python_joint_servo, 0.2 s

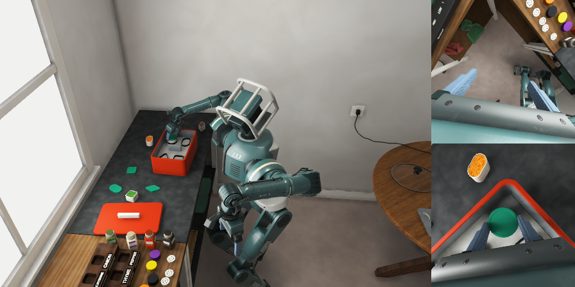R joints 84 120 -92 118 -110 73 -114, 245 -602 107, 16 -32 -93, -89 -45 0, 60. L joints 6 128 4 91 129 -98 4, 345 469 367, 0 0 -100, 0 -100 0, 110. Torso joints 351. Base. Camera 687 1197 1351, -31 -75 -58, -92 39 -2
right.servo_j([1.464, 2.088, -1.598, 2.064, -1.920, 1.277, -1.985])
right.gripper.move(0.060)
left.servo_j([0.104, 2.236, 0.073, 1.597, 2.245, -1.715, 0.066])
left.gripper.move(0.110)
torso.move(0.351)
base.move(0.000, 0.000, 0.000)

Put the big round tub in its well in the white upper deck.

right.servo_j([1.465, 2.089, -1.597, 2.062, -1.911, 1.276, -1.990])
right.gripper.move(0.074)
left.servo_j([0.105, 2.236, 0.073, 1.596, 2.245, -1.716, 0.065])
